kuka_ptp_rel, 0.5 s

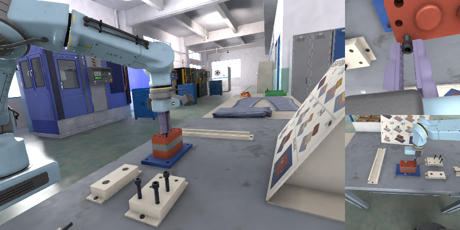R joints -75 -58 -110 89 -81 88 -143, 274 -521 106, 1 0 -100, 100 0 1, 11. Torso joints 500. Camera -171 -785 237, 87 46 -18, 45 -89 -8

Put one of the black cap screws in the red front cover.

PTP_REL {A1 -0.09, A2 -0.77, A3 -0.39, A4 0.47, A5 -0.47, A6 -0.93, A7 0.86}
GRIP(0.0)
